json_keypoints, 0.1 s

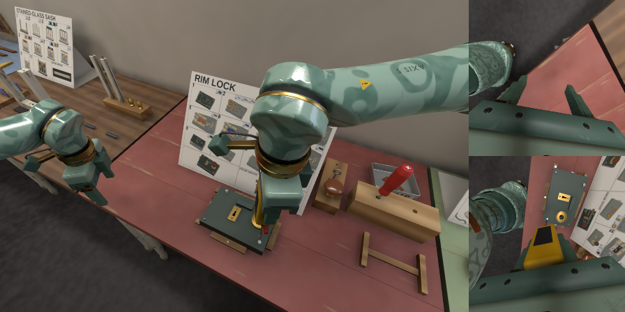R 357 -62 220, 0 0 -100, 100 -1 0, 42. L 478 333 96, 0 0 -100, 98 17 0, 76. Base. Head 0 48. Camera 164 0 565, 67 0 -74, 0 -100 0
{"right": {"points": [356.3, -61.6, 340.4, 325.6, -61.5, 220.3, 387.5, -62.1, 220.4]}, "left": {"points": [477.6, 332.2, 215.8, 525.0, 341.1, 95.8, 430.4, 324.3, 95.7]}, "base": [0.0, 0.0, 0.000], "head": [0.000, 0.838]}

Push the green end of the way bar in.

{"right": {"points": [356.4, -62.0, 338.4, 345.9, -62.1, 218.4, 367.4, -62.3, 218.4]}, "left": {"points": [477.4, 331.9, 216.0, 524.8, 340.9, 96.1, 430.3, 324.1, 95.9]}, "base": [0.0, -0.2, 0.000]}
